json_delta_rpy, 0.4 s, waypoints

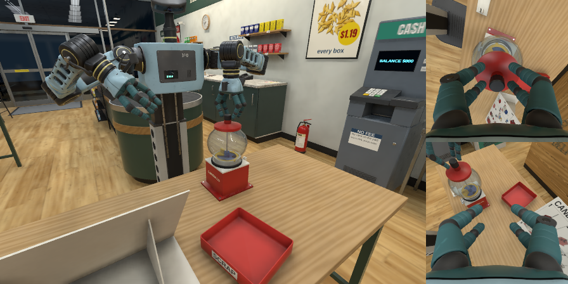R 514 -261 386, 36 64 -68, 87 -49 0, 46, tips 19 -31 131, 19 31 131, -19 31 131, -19 -31 131. L 483 46 317, 0 0 -100, 94 33 0, 37, tips 19 27 131, 19 -27 131, -19 -27 131, -19 27 131. Base. Camera 1100 -418 519, -78 49 -38, 53 85 -1

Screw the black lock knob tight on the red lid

{"right": {"position": {"x": 0.0, "y": 0.1, "z": 0.1}, "thumb": {"thumb_x": 0.0, "thumb_y": -0.1, "thumb_z": 0.0}, "index": {"index_x": 0.0, "index_y": 0.3, "index_z": 0.0}, "middle": {"middle_x": 0.0, "middle_y": -0.3, "middle_z": 0.0}, "ring": {"ring_x": 0.0, "ring_y": 0.3, "ring_z": 0.0}}, "left": {"position": {"x": -11.9, "y": -12.4, "z": 0.3}, "rotation": {"roll": 0.4, "pitch": 0.6, "yaw": 54.9}, "grip": 0.34, "thumb": {"thumb_x": 0.0, "thumb_y": 0.0, "thumb_z": -0.3}, "index": {"index_x": 0.0, "index_y": 0.3, "index_z": -0.1}, "middle": {"middle_x": 0.0, "middle_y": 0.2, "middle_z": 0.0}, "ring": {"ring_x": 0.0, "ring_y": -0.2, "ring_z": 0.0}}, "base": {"forward": -0.1, "left": 0.1, "turn_left": 0.0}}
